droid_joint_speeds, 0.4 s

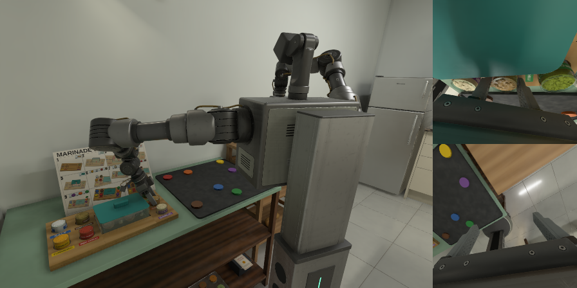R joints 133 25 -129 88 -74 39 145, 560 -280 1178, 0 0 -100, 0 -100 0, 110. L joints 76 73 -107 91 -53 21 15, 401 474 822, -3 -44 -90, 100 -6 0, 49. Torso joints 764. Base. Camera -564 490 1402, 90 -31 -30, -31 -95 3

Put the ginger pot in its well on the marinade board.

[0.00, 0.01, 0.00, 0.01, 0.00, 0.00, 0.00, 0.00, 0.01, 0.01, 0.00, 0.01, -0.01, 0.00, 0.01, 0.43, 0.000, 0.000, 0.000, 0.000]
